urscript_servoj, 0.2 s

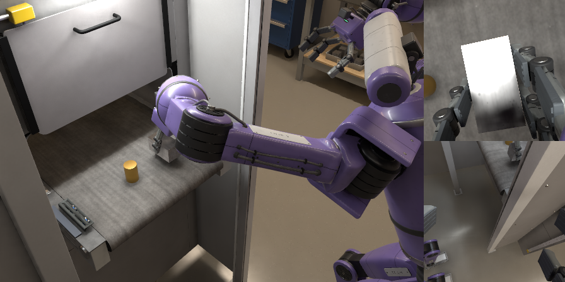R joints -16 106 85 140 -54 54 8, 370 -85 310, 33 66 -68, 87 -48 -4, 128. L joints -46 136 67 97 -88 55 47, 655 272 73, 36 0 -93, 0 -100 0, 50. Torso joints 404. Camera -137 889 904, 53 -56 -64, -73 -69 -1
servoj([-0.2870, 1.8544, 1.4779, 2.4521, -0.9457, 0.9407, 0.1401]) # right
rq_move(0) # right
servoj([-0.8069, 2.3717, 1.1705, 1.7007, -1.5310, 0.9610, 0.8188]) # left
rq_move(155) # left
set_torso([0.404])

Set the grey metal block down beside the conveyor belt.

servoj([-0.2873, 1.8536, 1.4775, 2.4529, -0.9465, 0.9405, 0.1403]) # right
servoj([-0.7599, 2.4286, 1.1671, 1.7419, -1.5404, 0.9863, 0.9219]) # left
rq_move(181) # left
